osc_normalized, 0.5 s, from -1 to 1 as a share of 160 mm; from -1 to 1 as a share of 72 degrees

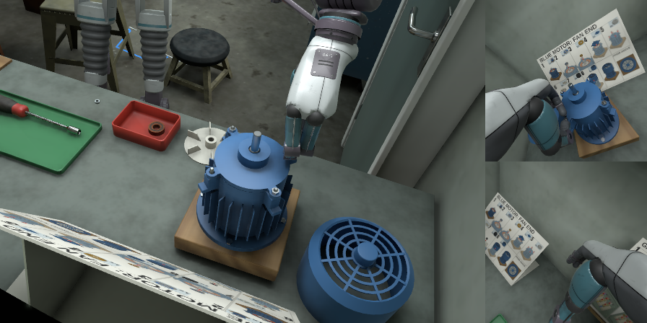R 682 -70 364, 0 0 -100, 100 0 0, 119, tips 21 -14 152, 30 130 154, 6 130 155. L 653 444 181, 4 -2 -100, -99 15 -4, 1, tips 24 -43 133, 26 -75 136, 9 -54 88. Base. Camera 1102 328 621, -68 6 -73, -4 99 12

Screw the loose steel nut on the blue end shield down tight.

[0.000, 0.000, 0.000, 0.000, 0.000, 0.000, -1.00, 0.000, 0.000, 0.000, 0.000, 0.000, 0.000, 0.000, 0.000, 0.000, -0.003, -0.009, 0.003, -0.010, 0.045, 0.610, 0.97, 0.000, 0.000, 0.000, 0.000, 0.000, 0.000, 0.000, -0.005, 0.007, 0.000, 0.000, 0.000]
